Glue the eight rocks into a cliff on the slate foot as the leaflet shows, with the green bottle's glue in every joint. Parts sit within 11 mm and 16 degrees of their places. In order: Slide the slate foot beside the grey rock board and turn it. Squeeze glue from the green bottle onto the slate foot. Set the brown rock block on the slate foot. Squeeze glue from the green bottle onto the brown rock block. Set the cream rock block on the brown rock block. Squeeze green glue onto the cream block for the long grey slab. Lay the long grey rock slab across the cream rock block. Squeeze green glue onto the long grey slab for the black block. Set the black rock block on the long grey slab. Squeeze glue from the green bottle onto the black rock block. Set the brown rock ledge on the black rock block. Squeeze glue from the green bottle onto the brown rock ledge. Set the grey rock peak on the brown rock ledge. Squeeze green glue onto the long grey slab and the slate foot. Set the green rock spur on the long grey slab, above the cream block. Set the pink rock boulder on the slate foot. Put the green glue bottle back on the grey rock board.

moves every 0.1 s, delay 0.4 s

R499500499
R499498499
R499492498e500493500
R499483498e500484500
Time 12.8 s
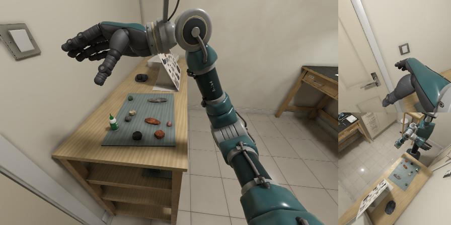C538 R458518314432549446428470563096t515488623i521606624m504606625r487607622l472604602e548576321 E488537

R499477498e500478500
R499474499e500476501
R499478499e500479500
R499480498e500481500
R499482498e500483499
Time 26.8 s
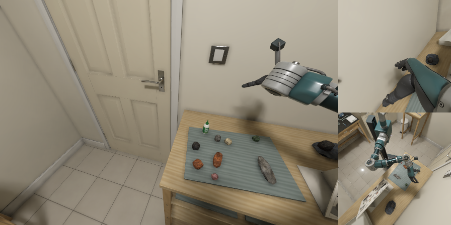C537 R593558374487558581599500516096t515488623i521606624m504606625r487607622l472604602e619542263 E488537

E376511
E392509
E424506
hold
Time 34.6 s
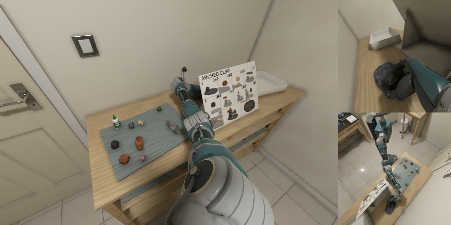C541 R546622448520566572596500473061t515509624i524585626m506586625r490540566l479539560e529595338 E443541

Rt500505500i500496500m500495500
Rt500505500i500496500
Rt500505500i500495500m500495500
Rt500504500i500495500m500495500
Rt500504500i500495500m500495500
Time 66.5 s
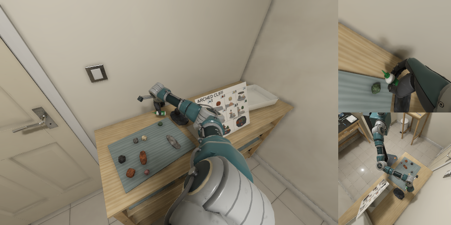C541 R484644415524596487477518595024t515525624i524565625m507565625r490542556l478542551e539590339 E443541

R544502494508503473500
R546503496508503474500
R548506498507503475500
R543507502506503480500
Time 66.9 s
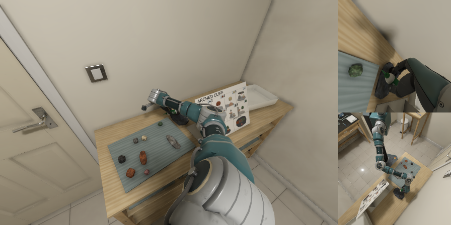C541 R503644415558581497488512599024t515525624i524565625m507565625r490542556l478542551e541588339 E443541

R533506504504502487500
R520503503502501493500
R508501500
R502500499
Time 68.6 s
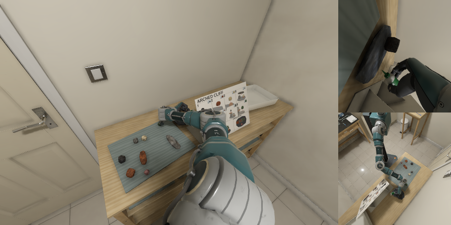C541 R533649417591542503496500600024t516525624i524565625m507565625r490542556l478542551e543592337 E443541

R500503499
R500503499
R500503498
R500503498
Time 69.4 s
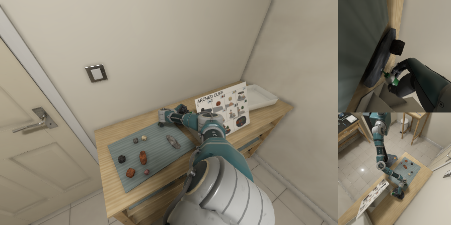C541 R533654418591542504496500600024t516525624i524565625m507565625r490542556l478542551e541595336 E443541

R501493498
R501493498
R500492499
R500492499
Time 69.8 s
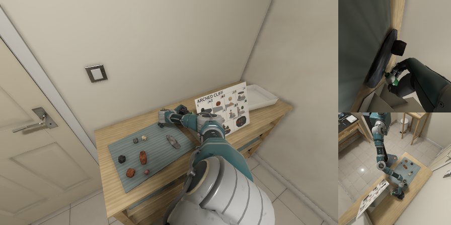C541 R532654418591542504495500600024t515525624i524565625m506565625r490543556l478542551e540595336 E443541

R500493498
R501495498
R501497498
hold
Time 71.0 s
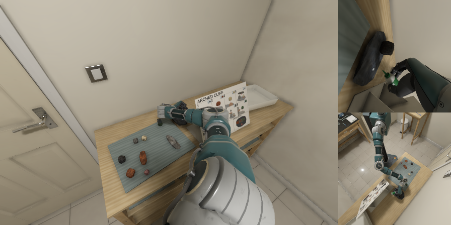C541 R528647417585553505497497600024t515525624i525565626m506565625r490543556l478542551e545589338 E443541

R461493489507503528500
R462494489506504528500
R463495489506504529500
R465496490507503529500e509499497
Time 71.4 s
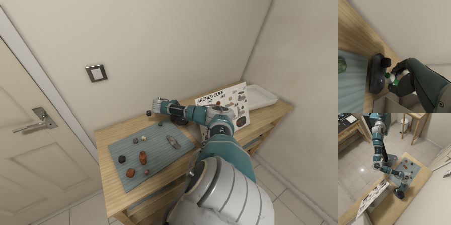C541 R510645413556582507505488599024t515525624i525565626m506565625r490543556l478542551e548587337 E443541

R466496490507503528500
R467495490506503529500
R468496490506503529500
R469497490507503529500
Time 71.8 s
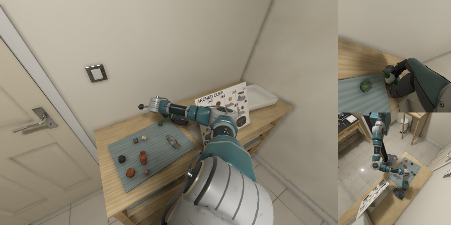C541 R492643409518597514516483597024t515525624i525565626m506565625r490543556l478542551e551587336 E443541

R470499490507504529500
R471500490506504528500
R470502490506503528500
R469506491507503529500e491539477
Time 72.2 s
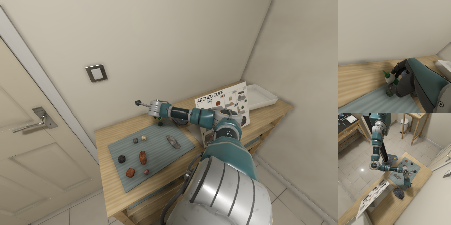C541 R476641405477595523528484595024t515525624i525565626m506565625r490543556l478542551e555588334 E443541

R469511491507504529500
R467517490507504528500
R467522490506504526500i498488496m500495498
R472524491505503520500
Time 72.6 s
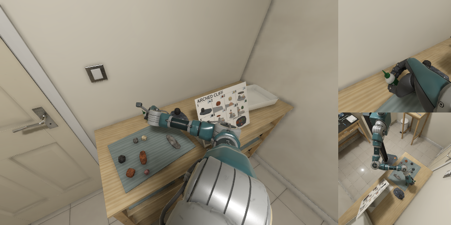C541 R461641402442575532538490592024t515525624i525565626m506565625r490543556l478542551e555600327 E443541

R480521493504501514500
R490511496502501507500
R498503498
hold
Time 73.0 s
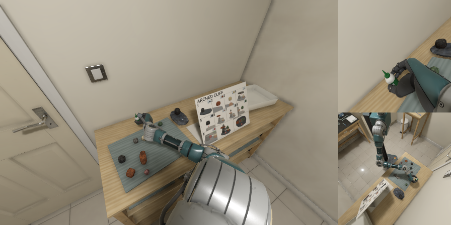C541 R446648399420544541545499589024t515525624i524565625m506565625r490543556l478542551e544621313 E443541

hold
R500500498
R500501498
R501502498499500499500
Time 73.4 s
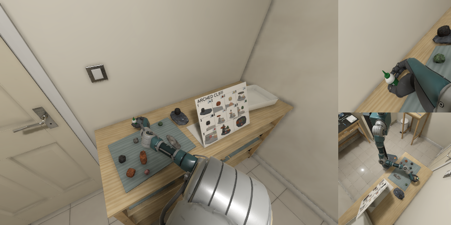C541 R442652398417536543546501589024t515525625i524564625m506564624r490543556l478542551e536629305 E443541

R501503498498500499500e503496506
R501504498
R501504499
R500504499
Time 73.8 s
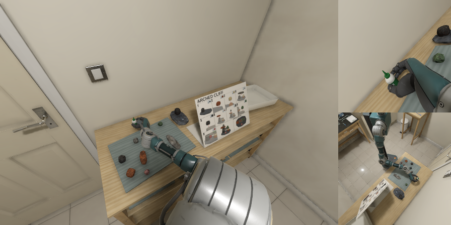C541 R442653398417536543546501589024t515525625i524564625m506564624r490543556l478542551e536629305 E443541

R500503499
R501504499
R501504499
R501505498t502513497i498491497m499497499
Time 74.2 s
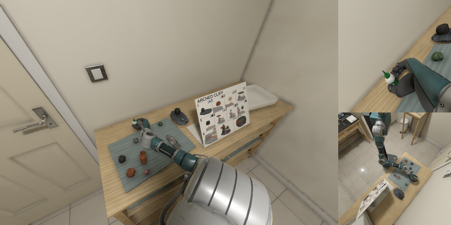C541 R443655397418538542546502589024t515525625i524564625m506564624r490543556l478542551e536629305 E443541

R500498499t500505499i499497499m500499500
R500498499t499500500i500501500m500501500
Rt499499500i500501500m500501500
Rt499498500i500502500m500502500
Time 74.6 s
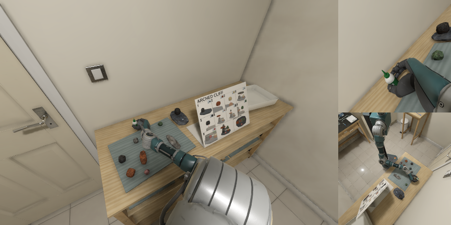C541 R443656398417537542546502589024t516525625i525564625m506564624r490543556l478542551e535629305 E443541

Rt499498500i500502500m500503500
Rt499495500i500507500m500506500r500499501l500499501
Rt500493500i500510500m500509501r500498504l500498504
R502498498m500508501r500499503l500499503
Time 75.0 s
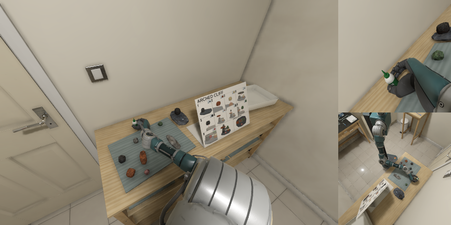C541 R442656398417537542546502589028t516523625i525566626m506566625r490543556l478542551e535629305 E443541

R512493493t500497500i499504500r500499506l501498503
R522487486r500499505l501499504
R526483473r500499505e537494489
R524483462r500500502l500501503e538494484
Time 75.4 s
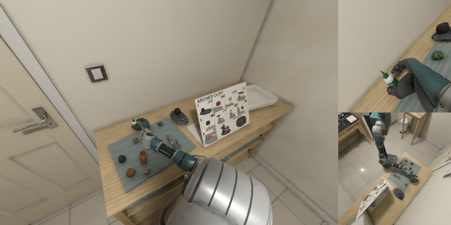C541 R443656398417537542546502589042t515518625i525575626m506574625r490541559l478540554e536629305 E443541

R516487460r500500502l500500502e529498481
R507492466e517501482
R501496481
R500499493
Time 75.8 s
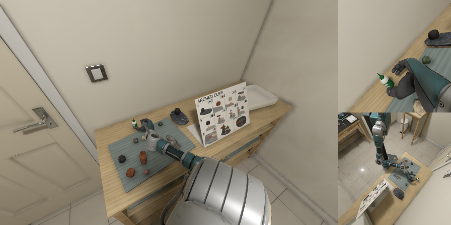C541 R452651390418538542547502588046t515516625i524577626m506577626r490540565l479539558e546628302 E443541

hold
hold
R500499499i500501500
Rt500498500i499505501m500496498
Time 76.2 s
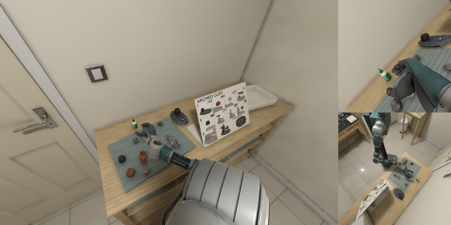C541 R455648379418538542547502588046t515516625i524577626m506577626r490540566l479539559e554628295 E443541

Rt500489501i497514502m499482488
Rt500479500i495522500m499469468
Rt500476498i494522497m500473460
Rt500483497i494514496m501486466
Rt500491498m501497483
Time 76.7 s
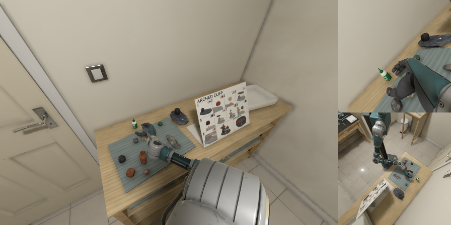C541 R455648379417537542547502588047t515515625i523580626m506574624r490540566l479539560e554628295 E443541

Rm500498493
Rm500500495
hold
hold
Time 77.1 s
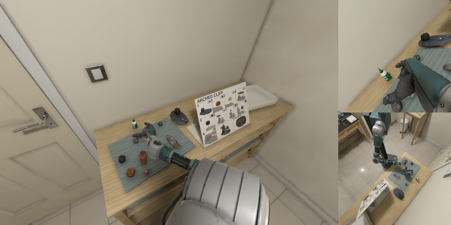C541 R455648379417537542546502588069t515490623i516604624m506543581r490540566l479539560e554628295 E443541

R495494498502495494500t500505501i500488502
R490490496504491487500t500511501i500483499
R485491495505487483500t500512501i500484496
R481494493505485480500t500511499i500488488
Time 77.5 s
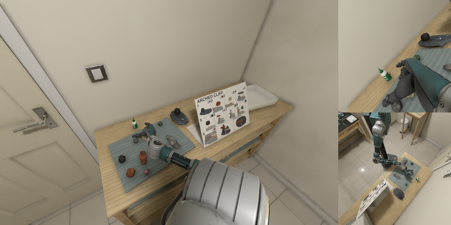C541 R455648379417537542546502588072t515488623i515606623m506543575r490540566l479539560e554628295 E443541

R479495492506484478500t500510494i500495493
R479495490506484478500t500512486i500496492e495472539
R481495487506484478500t500509495i500499501e494472536
R485495484506484478500t500506501i501493497m500500498r500500498l500501498e494473530
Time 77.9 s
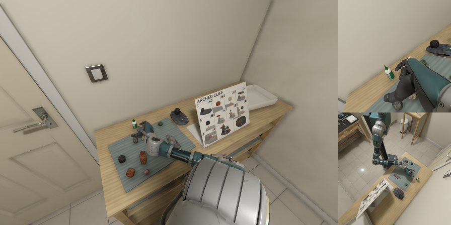C541 R450646377421551533532489594051t515499624i515587621m506543574r490540566l479539560e556622303 E443541

R490496480506484478500t500499499i500499498m501500500r499500500l501500500e495475525
R494496475506484478500t500500497i500501500m500500501r500500501e496476521
R498496471506485478500t500504497i500498501m500500499r500500499l500500499e497478518
R501496467506485479500t499499497i500501499m499500500r500500501l500500501
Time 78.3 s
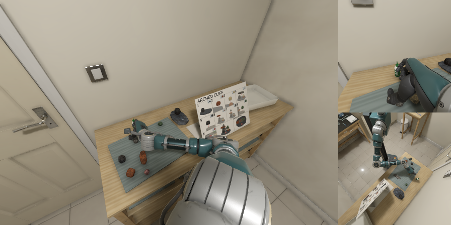C541 R442645372435573522504474596035t515513616i515582615m506543574r490540566l479539559e554611319 E443541

R505497462506484478500t500499500i500499499r499500500l500500501
R509498459506484478500t500503499i500496498m500500499r500500499l500500499
R511499457506484478500t500499497i500501499m500500501r501500500l501500500
R512501456505484478500t500501499i500499500m501500500r501500500
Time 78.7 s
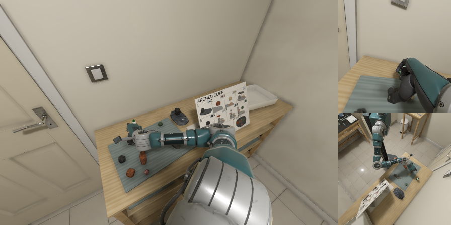C541 R441644361457589517473469591031t515515615i515579614m506543573r490540565l479539559e552602328 E443541

R511505456505484478500t500497497i500504499m500500501r500500501l500500501
R509510457506484478500i500502500
R507516460506485479500
R505521464505486480500i500501500
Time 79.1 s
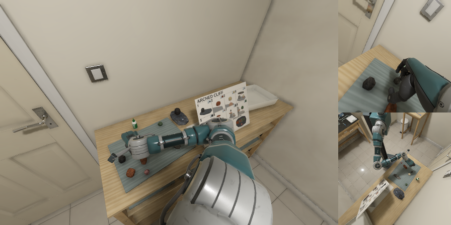C541 R446644344483597519443474578031t515515612i515578611m506543574r490540565l479539559e551597332 E443541

R503522472504489484500
R501519481503492489500
R500510491502496494500
hold
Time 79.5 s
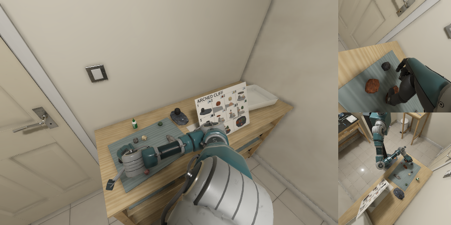C541 R451649327509596527421490561034t515513610i515580611m506543574r490540566l478539560e545602331 E443541

R500500499
hold
hold
hold
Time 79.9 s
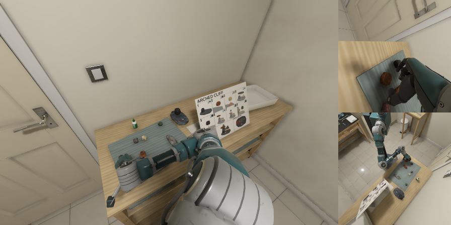C541 R452656321519593532415500552035t515513610i515581611m506543574r490540566l478539560e539608328 E443541

R500500498
R500502498
R500504498
R500505499
R500504499
R500504499e500497502
R500504498
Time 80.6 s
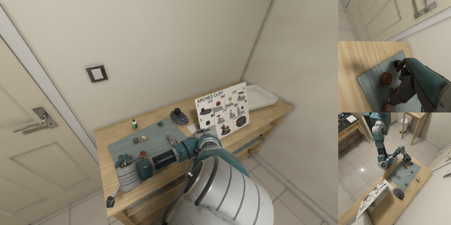C541 R452656321519593532415500553035t515513610i515581611m506543574r490540566l478539560e539609328 E443541

R500504499
R500505498
R500505498
R500505499
